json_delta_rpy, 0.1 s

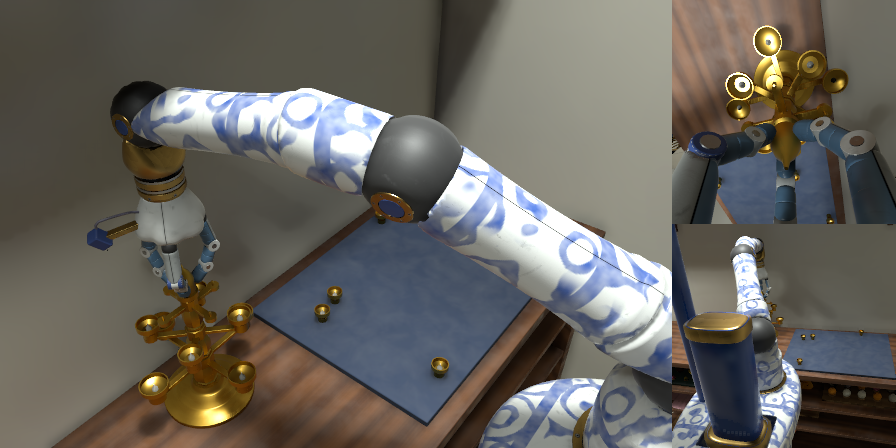R 637 183 239, 0 0 -100, 72 -69 0, 19, tips 0 -17 146, 17 8 146, -14 10 146. Base. Camera 58 525 802, 53 -60 -60, -77 -64 -3

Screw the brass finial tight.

{"arm": {"rotation": {"roll": 0.1, "pitch": 0.2, "yaw": -5.6}, "grip": 0.03}}
